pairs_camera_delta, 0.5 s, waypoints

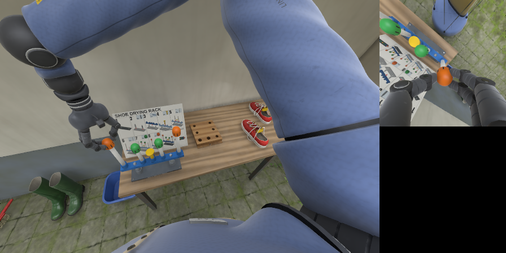R -344 57 525, -4 70 72, -63 54 -56, 23, tips 0 -22 176, 15 24 178, -15 24 178. Base. Head -10 47. Camera 763, 0 -67 -74

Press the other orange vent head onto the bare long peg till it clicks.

position x=+3 y=+12 z=+12 rotation rx=+0.0 ry=+0.1 rz=+0.0 grip=-15 thumb thumb_x=+0 thumb_y=+41 thumb_z=-23 index index_x=+0 index_y=-36 index_z=-17 middle middle_x=+0 middle_y=-34 middle_z=-16 | base forward=+0 left=+0 turn_left=+0.0
